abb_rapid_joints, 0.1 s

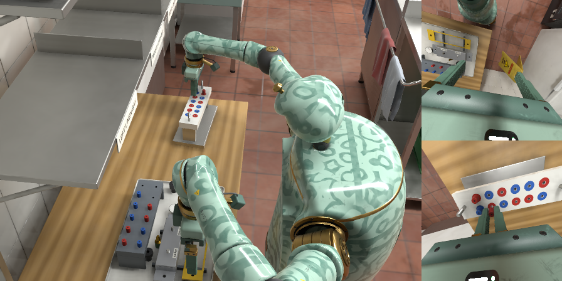R joints 88 74 -84 58 122 -105 24, 446 -637 136, 1 0 -100, 10 100 0, 12. L joints 157 53 -120 126 164 -109 98, 323 230 352, 0 0 -100, 0 100 0, 110. Torso joints 352. Base. Camera 233 870 1221, 7 -75 -66, -99 -11 2
T_ROB_R: MoveAbsJ [87.9,73.6,-83.5,58.4,122.2,-105.5,23.8], vmax, fine, tool0;
T_ROB_R: g_MoveTo 11.8;
T_ROB_L: MoveAbsJ [157.5,53.2,-120.1,126.2,164.5,-108.6,98.0], vmax, fine, tool0;
T_ROB_L: g_MoveTo 110.0;
Set_torso [351.8];
Set_base [0.0,0.0,0.0];

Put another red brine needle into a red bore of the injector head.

T_ROB_R: MoveAbsJ [90.1,73.7,-89.4,58.4,122.8,-101.4,21.8], vmax, fine, tool0;
T_ROB_R: g_MoveTo 8.7;
T_ROB_L: MoveAbsJ [157.6,53.1,-120.1,126.2,164.7,-108.7,98.0], vmax, fine, tool0;
Set_base [-0.1,-0.2,0.0];
